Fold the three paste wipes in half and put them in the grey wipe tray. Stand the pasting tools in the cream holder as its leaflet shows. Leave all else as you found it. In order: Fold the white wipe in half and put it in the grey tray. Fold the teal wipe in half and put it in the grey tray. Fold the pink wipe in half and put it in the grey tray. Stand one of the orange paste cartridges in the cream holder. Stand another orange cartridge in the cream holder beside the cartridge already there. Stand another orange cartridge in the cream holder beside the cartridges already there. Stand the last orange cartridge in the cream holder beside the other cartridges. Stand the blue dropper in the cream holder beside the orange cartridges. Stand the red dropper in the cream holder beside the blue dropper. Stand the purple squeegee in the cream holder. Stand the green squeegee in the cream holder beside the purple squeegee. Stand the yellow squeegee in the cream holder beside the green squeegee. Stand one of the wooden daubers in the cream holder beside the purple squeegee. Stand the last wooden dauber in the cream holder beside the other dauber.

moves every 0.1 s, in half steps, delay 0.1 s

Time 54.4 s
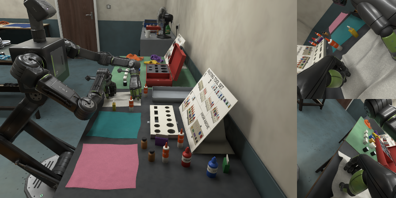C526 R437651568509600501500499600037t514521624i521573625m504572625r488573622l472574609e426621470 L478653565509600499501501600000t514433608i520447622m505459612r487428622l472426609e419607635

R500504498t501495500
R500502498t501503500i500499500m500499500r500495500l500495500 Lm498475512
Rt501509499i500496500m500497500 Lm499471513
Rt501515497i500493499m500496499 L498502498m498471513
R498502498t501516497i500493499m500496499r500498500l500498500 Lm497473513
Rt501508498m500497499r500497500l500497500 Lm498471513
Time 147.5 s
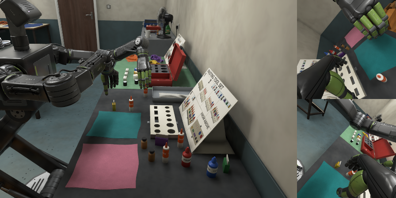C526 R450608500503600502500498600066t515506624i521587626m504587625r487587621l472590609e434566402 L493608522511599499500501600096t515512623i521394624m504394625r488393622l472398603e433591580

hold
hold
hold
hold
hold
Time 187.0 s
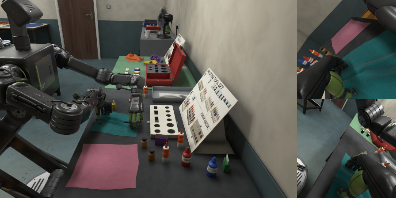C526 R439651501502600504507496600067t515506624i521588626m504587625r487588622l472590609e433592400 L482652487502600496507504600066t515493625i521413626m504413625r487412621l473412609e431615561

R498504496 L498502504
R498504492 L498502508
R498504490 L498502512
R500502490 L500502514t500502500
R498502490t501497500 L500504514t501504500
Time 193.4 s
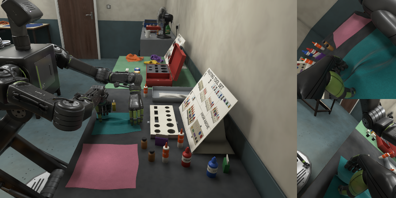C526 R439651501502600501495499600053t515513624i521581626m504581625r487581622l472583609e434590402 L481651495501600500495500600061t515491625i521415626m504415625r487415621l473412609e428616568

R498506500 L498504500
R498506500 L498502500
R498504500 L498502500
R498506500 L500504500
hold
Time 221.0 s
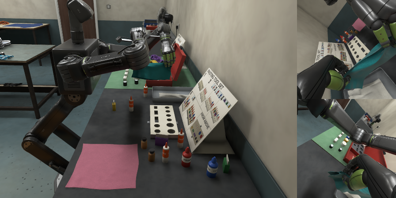C526 R486594561507600500498500600003t515542622i521560624m504561624r488558622l472560609e489555462 L529594564516599501497500600000t516456622i520440625m504441625r488444622l473443609e480591625

hold
hold
hold
hold
hold
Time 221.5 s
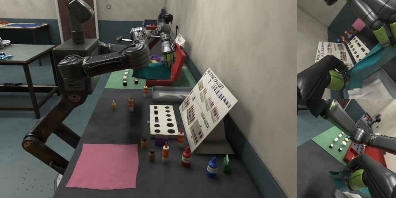C526 R486594561507600500498500600003t515542622i521560624m504561624r488558622l472560609e489555462 L529594564516599501497500600000t516456622i520440625m504441625r488444622l473443609e480591626

R514500512 L514498510500500498500
R532500526500500498500 L530498524500502494500
R548502538500502496500 L546502538500502492500
R556504545 L554504543500502490500
R559506549502502496500 L558506545500502490500
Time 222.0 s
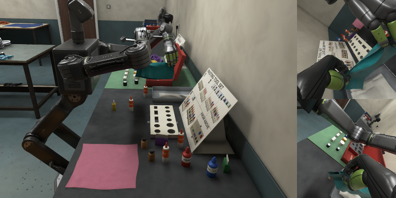C526 R494594568509600500499500600003t515542622i521560624m504561624r488558621l472560609e490557470 L537595570520598500498500600000t516456622i520440625m504441625r488444622l473443609e480590626

R559508549 L556508545502502490500
R554512545502500496500e505510554 L552512543502500490500
R550514543500500494500 L550516541502500490500
R548516544 L546518540500500492500
R544520542502502496500 L542520538500500492500
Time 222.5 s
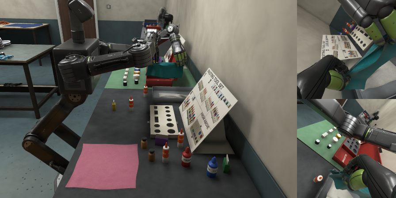C526 R508598580511599500499501600003t515542622i521560624m504561625r488558621l472560609e491559481 L552598581527596500499500600000t516456622i520440625m504441625r488444622l473443609e481588625

R540522538502502496500 L540522536502500492500
R538526536502500494500 L536528534
R534540534504498494500 L532538532504500496500
R530552532508500496500 L530550530506498494500
R524556528508500496500 L524556526508498496500
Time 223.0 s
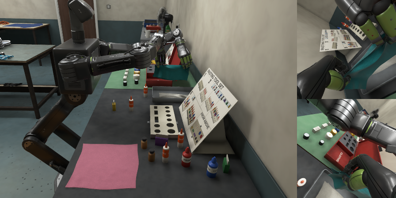C526 R520607592515599501499499600003t515542622i521560624m504561625r488558621l472560609e491569496 L564608593532595501499499600000t516456622i520440625m504441625r488444622l473443609e483587622

R520556522508500496500 L520556520508498496500
R514548516506498496500e496532518 L514548514506498498500
R508536510506498498500e498524514 L508534510504498498500
R502516504504500498500 L502516504
hold
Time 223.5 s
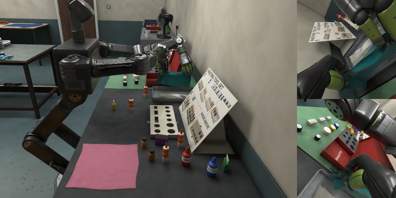C526 R525620597517598507498493600003t515543622i521560624m504561625r488558621l472560609e490576499 L569621598534594507498494600000t516456622i520440625m504441625r488444622l473443609e483590621

hold
hold
hold
hold
hold
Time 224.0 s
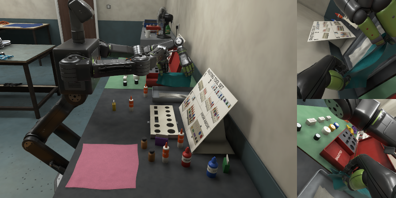C526 R525620597517598507498493600003t515543622i521560624m504561625r488558621l472560609e490576499 L569621598534594507497494600000t516456622i520440625m504441625r488444622l473443609e483590621

L496496496
hold
hold
hold
R496506498 L496506498502500500500
R494514498502500500500 L496514496
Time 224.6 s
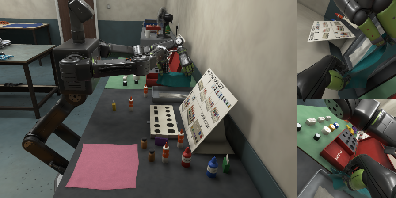C526 R525620597517598507499493600003t515543622i521560624m504561625r488558621l472560609e490576499 L569621598534594507497494600000t516456622i520440625m504441625r488444622l473443609e483590621

R494522496504500500500 L494522496504498500500
R494526494504500500500 L494524496504498500500
R494528494504498500500 L494528494504498500500
R494526494506498500500 L494528494504498500500
R496528492506500500500 L496526494506498500500
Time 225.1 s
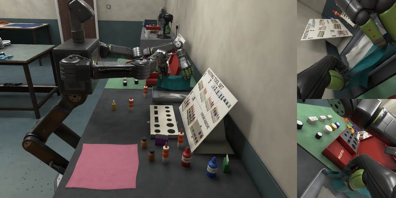C526 R524627597517598510498491600003t515543622i521560624m504561625r488558621l472560609e491581497 L568627597534594510496491599000t516456622i520440625m504441625r488444622l473443609e482594622

R496526490506500500500 L496526492506498500500
R496526486506498500500 L498524484506498500500
R498524480506498500500 L498524480506498500500
R498524474506500500500 L498522474506498500500
R498520472506500500500e502518468 L498522472506498500500
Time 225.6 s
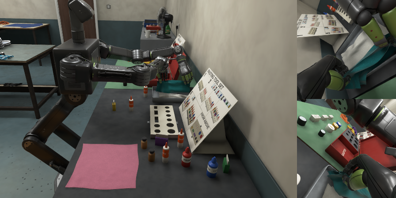C526 R524635594517597516497484599003t515543622i521560624m504561625r488558621l472560609e491588490 L568636594533593516494485599000t516456622i520440625m504441625r488444622l473443609e481599620

R496520472506498500500e502514470 L498518472506498498500
R498518472506498500500e500518470 L498516472506498498500i500505499
R498516470506500500500 L498516470506498500500
R496514468506500500500 L498514468506498500500
R498512468506498500500 L498510468
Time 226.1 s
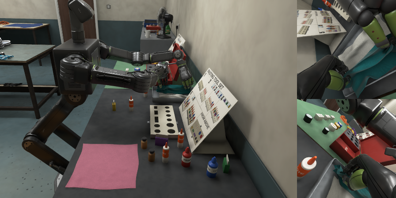C526 R524640587517596521496480598003t515543622i521560624m504561625r488558621l472560609e492592483 L568641588533592521492480598000t516456622i521440625m504441625r488444622l473443609e482601617

R498510468506498500500 L498510468504498500500e506498486
R498508470 L498508470504498500500
R498504472504500500500 L498502474
R496502478 L498500478502500500500
R498500484 L498500484
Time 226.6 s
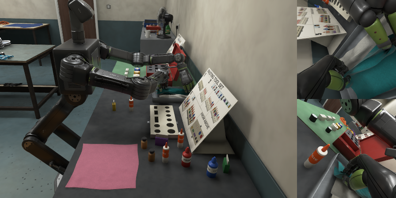C526 R524643580517595525495475597003t515543622i521560624m504561625r488558621l472560609e491596474 L568644580533591525491477597000t516456622i521440625m504441625r488444622l473443609e483602614

R498498490 L498498490
hold
hold
hold
hold
R498496496 L498498494
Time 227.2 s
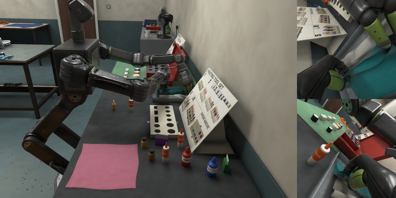C526 R524644577517595526495475597003t515543622i521560624m504561625r488558621l472560609e490597472 L568644578532591526491476597000t516456622i521440625m504441625r488444622l473443609e483602613

R498496492 L498498492
R500496490 L498496488
R500496488 L498496488
R498496486 L498496486
R498496486 L498496486
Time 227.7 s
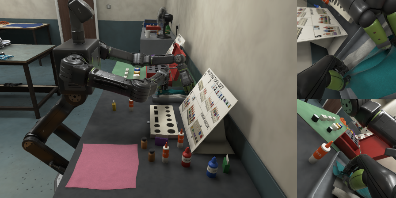C526 R524643575516595526495475597003t515543622i521560624m504561625r488558621l472560609e490597470 L568644576532591526491476597000t516456622i521440625m504441625r488444622l473443609e484602612

R500498488 L498496488
R500498492 L498496492
hold
hold
L496498498
hold
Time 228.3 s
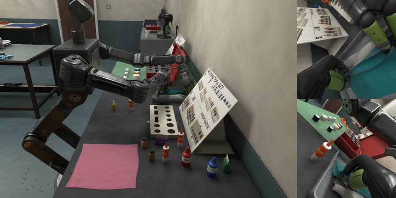C526 R525643574516595526495475597003t515543622i521560624m504561625r488558621l472560609e490597468 L568644574532591526491476597000t516456622i521440625m504441625r488444622l473443609e484602611

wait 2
R498496498 L498496498
hold
R498494496 L498494496t500498500i500504499m501502500r500499500l500499500
R498494494i500496499 Lt499507502i500499500m500498500r500495500l500494500
Rt501500500i500498500r500501500l500501500 L498494496t499512502i500497500m500496500r500492500l500493500
R498496496t500491502i500503500m500503500r500506500l500506500 L498494496t499514502i500495501m500494500r500492500l500493500
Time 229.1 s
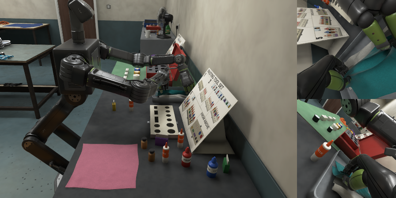C526 R525643573517595526495475597004t516542622i521560625m504561625r488558621l472560609e490597468 L568644574533591526491476597007t515462623i521440625m504440625r488440622l473438609e484601611

R498496494t499485503i500506501m500505501r500509500l500508500 L498494494t500511501i500493501m500494501r500493500l500493500
R498494494t499485502i500507501m500506501r500508500l500508500 Lm500495500r500495500
R498494494t500488501i500508501m500506501r500507500l500508500 L498496496t500506500i500494500m500494500r500494500l500494500
Rt500494500i500505500m500504500l500505500 L498494496m500496500
R498496496t500494500i500505500m500505500r500506500l500506500 Lt500506500i500495500m500495500r500495500l500494500
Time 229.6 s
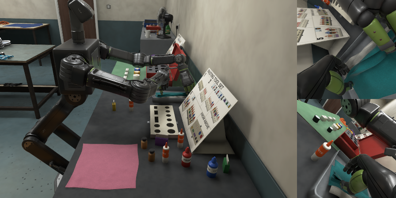C526 R525642572517595526495475597029t515525624i521569626m504569626r488569621l472571610e490596467 L568643573533591526491476597028t515474624i521432626m504431625r488431622l473429610e484601610

R496496496i500504500m500504500 L496496496t500505500i500496500m500496500r500496500
R498496496t500496500i500504500m500504500r500504500l500504500 L496496496t500504500i500496500m500496500r500496500l500496500
hold
R498498498
Lt500501500
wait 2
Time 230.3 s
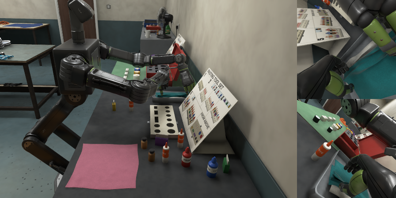C526 R525642571517595526495475597040t515520624i521574625m504574625r488575622l472577610e490596466 L568642572532591526491476597040t515481624i521426626m504426625r488425622l472424610e484601610

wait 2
R496480492t500497500i500503500m500503500r500503500l500503500 L498480492t500503500i500497500m500497500r500497500l500497500
R496462486t500494500i500505500m500505500r500506500l500505500e504476486 L496460488t500506500i500495500m500495500r500495500l500494500
R496446486t500494500i500506500m500506500r500506500l500506500e504468484 L492444484t500506500i500494500m500494500r500494500l500494500
R492440488t500495500r500504500e504468488 L488440488l500496500
R484436494498500500500t500495500i500505500m500505500r500504500l500505500e506462494 L482438494498500502500t500505500i500495500m500495500r500495500l500496500
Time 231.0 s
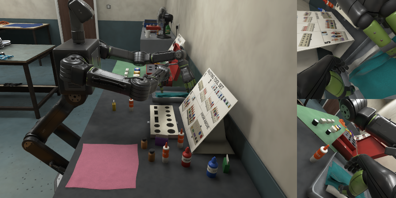C526 R524634569517595526495475597051t515514624i521580626m504580625r488580622l472582610e490592464 L567634570533591526491476597051t515486624i521420626m504420626r488420622l472418610e485598610

R478436500494500502500t500495500i500505500m500505500r500505500l500504500e506452498 L476438500494502504500t500505500i500496500m500495500r500496500l500496500
R468436504488502504500t500495500m500505500r500505500l501503500e508446512 L466440502490502506500t500505500i500496500m500495500r500496500l501497500
R458436508484502506500t500496500i500504500m500504500r500504500l500503499e506442518 L458442504486504510500t500504500i500496500m500496500r500496499l500496499e500492510
R452442512482502508500e506442526 L454452506484506512500e492494524
R452450514482502508500e504444534 L454460504482506512500r500498500
